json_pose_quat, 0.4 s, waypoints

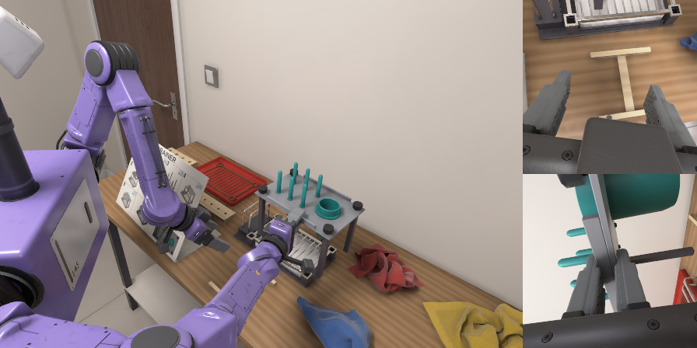R 635 84 1126, 62 79 -1, 0 -1 -100, 16. L 421 112 1044, 62 24 -75, 36 -93 1, 80. Base. Camera 426 -555 1691, 13 82 -55, 99 -13 4
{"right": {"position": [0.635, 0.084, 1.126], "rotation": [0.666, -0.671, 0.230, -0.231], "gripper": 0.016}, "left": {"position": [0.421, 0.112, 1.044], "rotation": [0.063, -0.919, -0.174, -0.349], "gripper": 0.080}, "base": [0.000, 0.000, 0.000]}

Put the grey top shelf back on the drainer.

{"right": {"position": [0.616, 0.135, 1.093], "rotation": [0.677, -0.669, 0.214, -0.219], "gripper": 0.000}, "left": {"position": [0.420, 0.111, 1.044], "rotation": [0.063, -0.919, -0.174, -0.348]}}
